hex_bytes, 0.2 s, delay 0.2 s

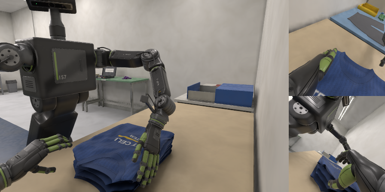R -279 298 478, 44 57 69, 32 -82 48, 68, tips 15 6 125, 21 89 126, 4 91 125, -13 91 122, -28 94 107. L -51 323 515, -74 67 8, -24 -38 89, 30, tips 55 -104 75, 27 -144 97, 5 -154 102, -17 -145 97, -40 -123 85. Base. Camera 1202, 0 21 98, 100 0 0

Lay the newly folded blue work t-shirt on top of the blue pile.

8107EC83F800800800A007FD83D80180079D80080079C8018007A18007FF7F27FF800800800800800800B09800800800800800800800800800800800800800800800800800800
